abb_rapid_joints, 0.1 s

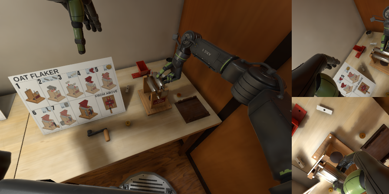R joints 81 12 -81 43 -77 87 -85, 578 -22 968, -37 79 -49, 18 -45 -87, 25, tips 15 30 124, 24 71 125, 7 71 125, -10 43 56, -22 42 51. L joints 98 43 -49 116 78 -116 62, 426 186 1250, 0 0 -100, -100 0 0, 96, tips 15 12 123, 21 -106 124, 4 -106 125, -13 -107 122, -28 -104 102. Torso joints 459. Base. Head 5 52. Camera 101 7 1421, 61 5 -79, 9 -100 0
T_ROB_R: MoveAbsJ [80.9,12.3,-81.3,43.4,-77.1,86.8,-84.8], vmax, fine, tool0;
T_ROB_R: g_MoveTo 25.2;
T_ROB_R: Set_thumb [15.5,30.4,123.7];
T_ROB_R: Set_index [24.3,70.7,125.5];
T_ROB_R: Set_middle [7.1,70.7,125.1];
T_ROB_R: Set_ring [-10.0,43.2,55.7];
T_ROB_R: Set_little [-21.8,41.5,50.9];
T_ROB_L: MoveAbsJ [97.9,43.3,-49.5,115.6,78.2,-115.7,62.0], vmax, fine, tool0;
T_ROB_L: g_MoveTo 96.0;
T_ROB_L: Set_thumb [15.0,12.0,123.1];
T_ROB_L: Set_index [21.1,-105.6,124.2];
T_ROB_L: Set_middle [4.0,-106.2,125.3];
T_ROB_L: Set_ring [-12.6,-106.9,121.5];
T_ROB_L: Set_little [-28.2,-104.4,102.2];
Set_torso [458.8];
Set_base [0.0,0.0,0.0];
Set_head [4.9,51.8];

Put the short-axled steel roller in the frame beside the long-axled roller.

T_ROB_R: MoveAbsJ [81.0,12.4,-81.3,43.7,-77.1,86.8,-84.6], vmax, fine, tool0;
T_ROB_R: g_MoveTo 10.3;
T_ROB_R: Set_thumb [19.7,60.4,110.7];
T_ROB_R: Set_index [21.5,53.8,121.2];
T_ROB_R: Set_middle [5.9,52.4,117.4];
T_ROB_R: Set_ring [-10.1,43.5,55.6];
T_ROB_R: Set_little [-21.3,41.5,50.9];
T_ROB_L: MoveAbsJ [97.9,43.3,-49.4,115.7,78.3,-115.8,62.1], vmax, fine, tool0;
